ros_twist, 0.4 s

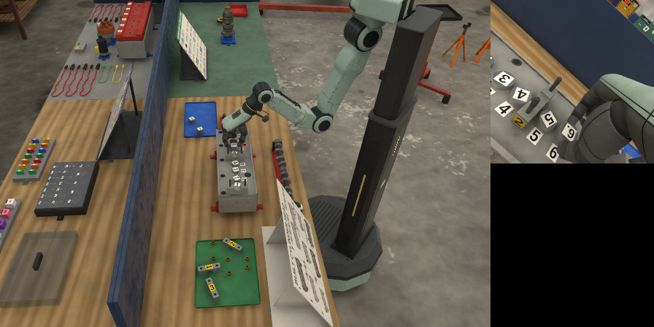R 371 449 150, 0 0 -100, 65 76 0, 16, tips 20 31 148, 22 78 150, 8 54 76, -14 52 67. Base. Camera -453 1496 1247, 44 -60 -67, -80 -60 2

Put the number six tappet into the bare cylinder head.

twist: {linear: {x: 0.000, y: 0.001, z: -0.008}, angular: {x: 0.00, y: 0.00, z: 0.00}}
gripper: {position: 0.000}
thumb: {thumb_x: 0.000, thumb_y: 0.000, thumb_z: 0.000}
index: {index_x: 0.000, index_y: 0.000, index_z: 0.000}
middle: {middle_x: 0.000, middle_y: 0.000, middle_z: 0.000}
ring: {ring_x: 0.000, ring_y: 0.000, ring_z: 0.000}
cmd_vel: {linear: {x: 0.000, y: 0.000}, angular: {z: 0.000}}
